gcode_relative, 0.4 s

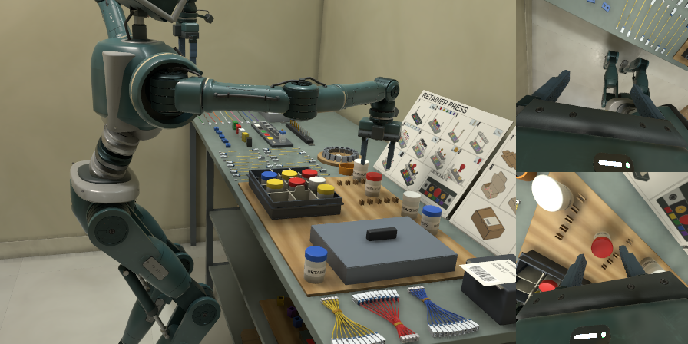R 622 -307 107, 0 0 -100, 69 -73 0, 61. L 240 258 325, 0 0 -100, 0 -100 0, 110. Base. Camera -271 -1431 566, 40 85 -34, 91 -41 4

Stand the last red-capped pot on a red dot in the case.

T1 G91 G1 X-0.3 Y0.6 Z-15.0
